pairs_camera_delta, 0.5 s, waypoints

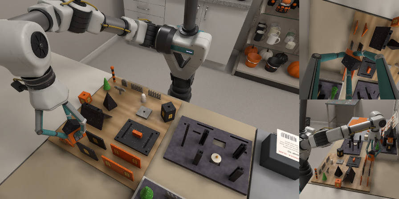R -237 97 532, -1 68 74, 69 -53 50, 26, tips 0 -18 197, 17 10 199, -19 10 199. Base. Camera 651, 1 -68 -74

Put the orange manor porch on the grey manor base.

position x=+118 y=-27 z=-12 rotation rx=+0.6 ry=-16.0 rz=-17.8 grip=-15 thumb thumb_x=+0 thumb_y=+9 thumb_z=-2 index index_x=-19 index_y=-8 index_z=-6 middle middle_x=+20 middle_y=-8 middle_z=-7 | base forward=+0 left=+0 turn_left=+0.0
